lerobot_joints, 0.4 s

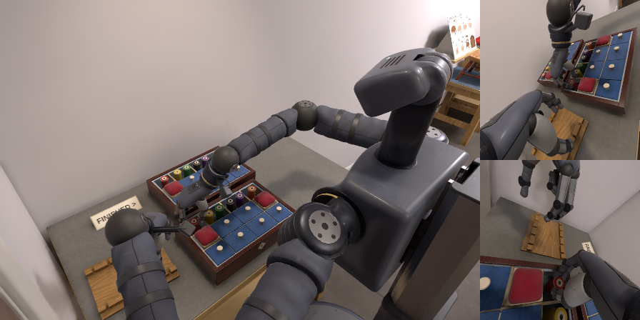R joints 89 -12 -95 80 -110 54 -141, 425 275 81, -4 1 -100, 48 88 -1, 17, tips 14 30 124, 23 60 126, 6 64 125, -10 43 56, -22 42 51. L joints 114 111 -99 124 106 -72 -25, 347 413 153, 0 0 -100, -78 62 0, 60, tips 15 -9 125, 24 -84 125, 6 -84 125, -10 -40 66, -21 -39 60. Torso joints 646. Base. Camera -129 578 776, 60 -52 -60, -65 -76 0
{"right_j1.pos": 89.2, "right_j2.pos": -12.2, "right_j3.pos": -94.6, "right_j4.pos": 80.1, "right_j5.pos": -110.0, "right_j6.pos": 53.8, "right_j7.pos": -141.1, "right_grip.pos": 18, "right_thumb_x.pos": 14.4, "right_thumb_y.pos": 29.5, "right_thumb_z.pos": 124.5, "right_index_x.pos": 23.5, "right_index_y.pos": 59.9, "right_index_z.pos": 125.8, "right_middle_x.pos": 6.1, "right_middle_y.pos": 63.5, "right_middle_z.pos": 125.2, "right_ring_x.pos": -9.7, "right_ring_y.pos": 43.1, "right_ring_z.pos": 55.8, "right_little_x.pos": -22.1, "right_little_y.pos": 41.8, "right_little_z.pos": 51.0, "left_j1.pos": 114.0, "left_j2.pos": 111.0, "left_j3.pos": -99.1, "left_j4.pos": 123.9, "left_j5.pos": 105.8, "left_j6.pos": -72.0, "left_j7.pos": -25.3, "left_grip.pos": 63, "left_thumb_x.pos": 14.7, "left_thumb_y.pos": -8.8, "left_thumb_z.pos": 124.6, "left_index_x.pos": 24.2, "left_index_y.pos": -84.0, "left_index_z.pos": 125.5, "left_middle_x.pos": 6.0, "left_middle_y.pos": -84.4, "left_middle_z.pos": 125.3, "left_ring_x.pos": -9.8, "left_ring_y.pos": -40.2, "left_ring_z.pos": 65.7, "left_little_x.pos": -21.0, "left_little_y.pos": -39.0, "left_little_z.pos": 59.9, "t1.pos": 646.2, "forward.pos": 0.0, "left.pos": 0.0, "turn_left.pos": 0.0}

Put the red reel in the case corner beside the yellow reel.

{"right_j1.pos": 86.7, "right_j2.pos": -12.1, "right_j3.pos": -93.1, "right_j4.pos": 79.9, "right_j5.pos": -112.3, "right_j6.pos": 55.4, "right_j7.pos": -141.8, "right_grip.pos": 3, "right_thumb_x.pos": 15.4, "right_thumb_y.pos": 41.5, "right_thumb_z.pos": 121.4, "right_index_x.pos": 22.4, "right_index_y.pos": 52.6, "right_index_z.pos": 123.2, "right_middle_x.pos": 6.0, "right_middle_y.pos": 59.4, "right_middle_z.pos": 123.8, "right_ring_x.pos": -9.8, "right_ring_y.pos": 42.6, "right_ring_z.pos": 55.9, "right_little_x.pos": -21.7, "right_little_y.pos": 41.8, "right_little_z.pos": 51.0, "left_j1.pos": 114.4, "left_j2.pos": 111.1, "left_j3.pos": -99.8, "left_j4.pos": 123.8, "left_j5.pos": 105.6, "left_j6.pos": -71.9, "left_j7.pos": -25.4, "left_grip.pos": 63, "left_thumb_x.pos": 14.8, "left_thumb_y.pos": -8.9, "left_thumb_z.pos": 124.6, "left_index_x.pos": 24.2, "left_index_y.pos": -84.2, "left_index_z.pos": 125.5, "left_middle_x.pos": 6.0, "left_middle_y.pos": -84.6, "left_middle_z.pos": 125.3, "left_ring_x.pos": -9.9, "left_ring_y.pos": -40.1, "left_ring_z.pos": 65.5, "left_little_x.pos": -20.7, "left_little_y.pos": -39.0, "left_little_z.pos": 60.0, "t1.pos": 647.9, "forward.pos": -0.1, "left.pos": 0.0, "turn_left.pos": 0.0}
